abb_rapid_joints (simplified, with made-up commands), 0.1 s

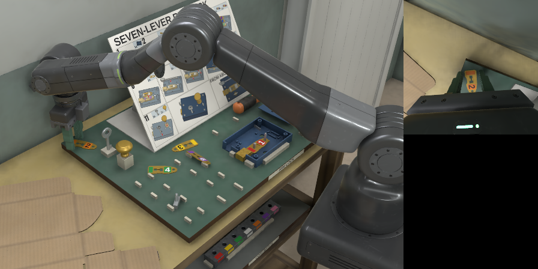R joints -16 74 33 0 74 0, 782 137 853, 0 0 -100, 27 -96 0, 38. Torso joints 480. Base. Camera -36 885 1694, 40 -68 -61, -85 -52 2
MoveAbsJ [-15.9,73.8,32.6,-0.2,73.7,0.4], v10, fine, tool0;
g_MoveTo 37.9;
Set_torso [479.7];
Set_base [0.0,0.0,0.0];

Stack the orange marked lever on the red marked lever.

MoveAbsJ [-15.9,73.9,32.5,-0.2,73.8,0.4], v10, fine, tool0;
g_MoveTo 0.0;
Set_base [0.0,-0.1,0.0];
